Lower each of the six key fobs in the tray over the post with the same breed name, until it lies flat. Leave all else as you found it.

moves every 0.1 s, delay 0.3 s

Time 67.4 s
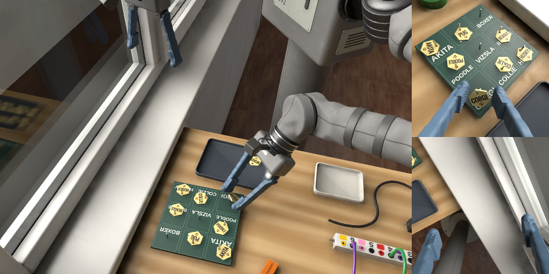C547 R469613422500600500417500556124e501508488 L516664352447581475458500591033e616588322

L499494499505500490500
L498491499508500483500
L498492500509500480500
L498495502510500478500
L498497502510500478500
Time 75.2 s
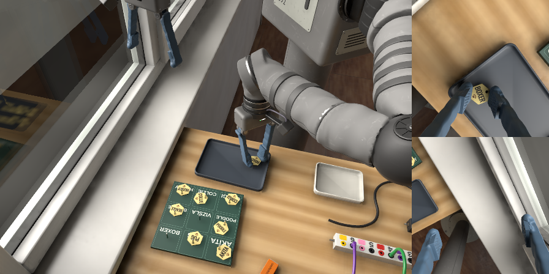C547 R469613422500600500417500556124e501508488 L533667383506599486410500457026e572585323

L465494464500507499500
L459498456500508500500
L455499452500509501500
L453500450499510501500
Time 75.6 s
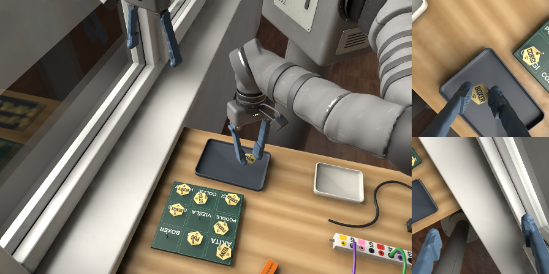C547 R469613422500600500417500556124e501508488 L527659377507599486408501461026e574580322

L452500450499510501500
L452500450499510501500
L452500450499510501500
L452500450499510502500
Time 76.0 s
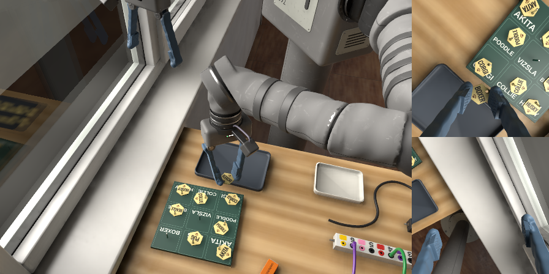C547 R469613422500600500417500556124e501508488 L512659360506599486404502471026e575581322

L454501452499509502500
L457500455499509502500
L464502463499507501500
L474506474499505501500
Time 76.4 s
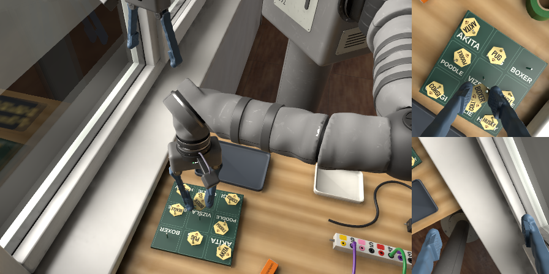C547 R469613422500600500417500556124e501508488 L495659343504599486402501482026e571583323

L485507485499503501500
hold
L498502498
hold
